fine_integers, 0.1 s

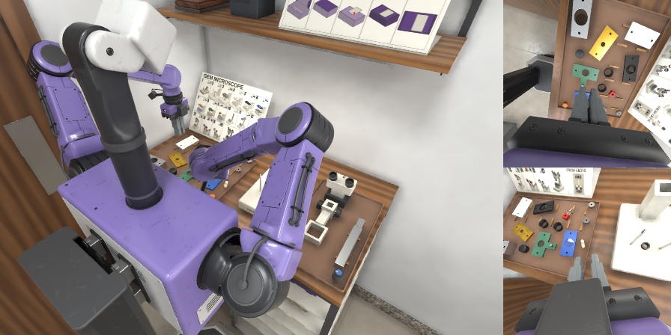R 404 141 160, 61 29 -74, 41 -91 -2, 18. L 450 390 222, 0 0 -100, 100 8 0, 8. Base. Camera -131 -387 812, 62 46 -64, 59 -80 0
40422,14138,15967,-27235,-5653,-10409,1821,44985,39019,22249,21347,23031,23,771,0,0,0

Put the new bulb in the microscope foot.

43031,16833,9876,-26575,-6132,-11284,1821,44987,39009,22219,21349,23032,8,885,-6,0,1
